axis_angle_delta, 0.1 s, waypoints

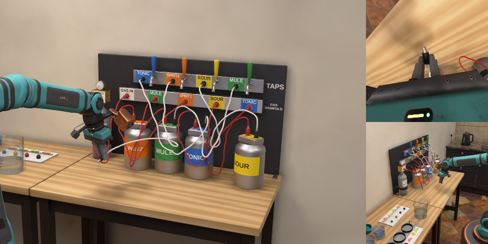R 537 -218 911, 22 -17 -96, 62 78 1, 14. Camera -1216 -551 1493, 97 2 -24, 2 -100 3

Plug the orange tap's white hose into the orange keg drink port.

position: 0.6 1.1 4.7; rotation: -0.54 -0.82 0.17 14.6; gripper: 0.0
